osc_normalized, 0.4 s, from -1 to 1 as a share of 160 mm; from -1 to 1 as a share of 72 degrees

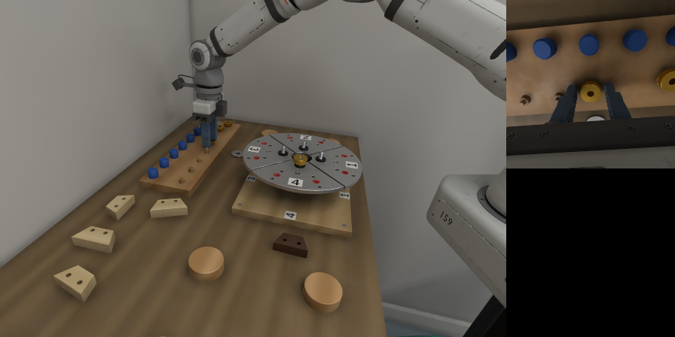R 610 -414 34, 0 1 -100, -32 -95 0, 38. Base. Camera 575 338 388, -10 -86 -51, -99 9 6

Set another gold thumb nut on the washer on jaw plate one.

[-0.001, 0.000, -0.005, 0.000, 0.000, 0.000, 1.00, 0.000, 0.000, 0.000]
